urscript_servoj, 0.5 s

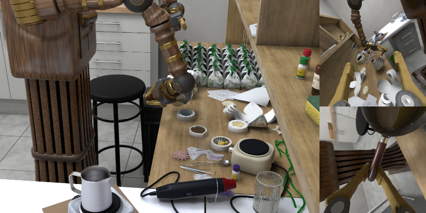R joints 102 -5 -6 78 45 -76 110, 386 -111 87, -58 59 -56, 31 -49 -82, 6. L joints 116 48 24 98 32 -63 19, 436 175 259, -5 -99 -16, -92 11 -38, 100. Torso joints 417. Camera 541 -1435 704, -8 90 -44, 100 9 1
servoj([1.7767, -0.0928, -0.1081, 1.3591, 0.7925, -1.3328, 1.9257]) # right
rq_move(240) # right
servoj([2.0293, 0.8396, 0.4153, 1.7108, 0.5653, -1.0969, 0.3244]) # left
rq_move(0) # left
set_torso([0.417])

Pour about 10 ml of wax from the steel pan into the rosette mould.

servoj([1.7572, -0.0802, -0.1000, 1.3390, 0.7920, -1.3549, 1.9197]) # right
rq_move(255) # right
servoj([2.0284, 0.8392, 0.4157, 1.7101, 0.5655, -1.0975, 0.3242]) # left
